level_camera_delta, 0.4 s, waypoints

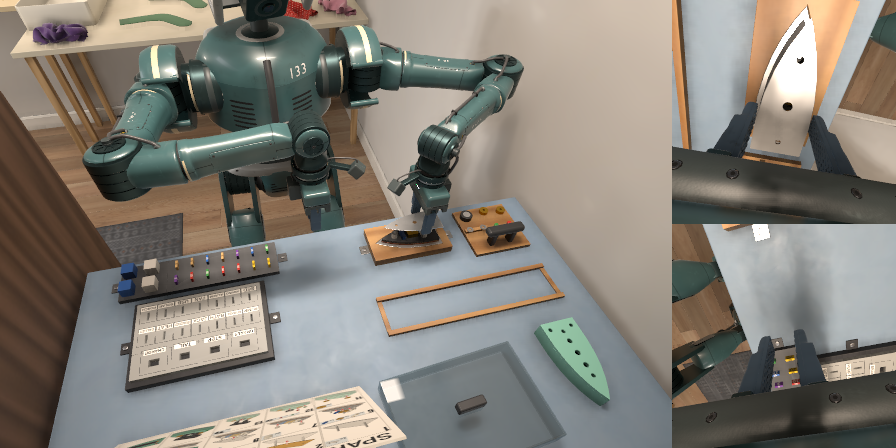R -46 591 545, 0 100 1, 23 1 -97, 23. L 195 664 611, 1 100 0, -23 0 97, 55. Base. Camera 743, 0 74 67, 100 0 0

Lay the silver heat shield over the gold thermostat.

R500501500500500500500 L500509500500500500493 B500500500
